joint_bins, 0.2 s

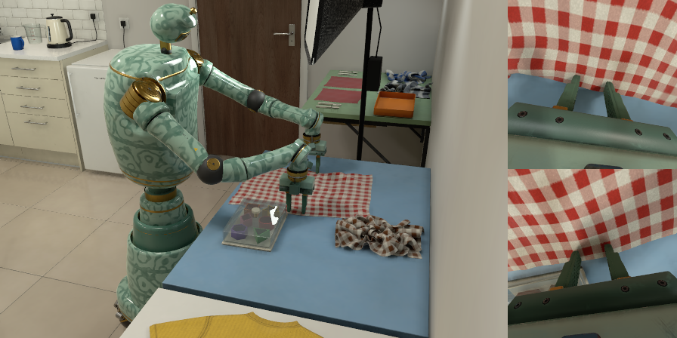R joints 58 19 -51 71 87 -117 -8, 562 -172 797, -1 0 -100, 99 -11 -1, 40. L joints 64 16 -59 62 87 -109 -25, 584 149 796, 1 0 -100, -99 13 -1, 40. Torso joints 302. Base. Camera 717 -1627 1638, -18 89 -43, 98 19 -2

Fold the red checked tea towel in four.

128 127 128 126 127 129 126 92 128 128 128 128 127 129 127 92 128 128 128 128
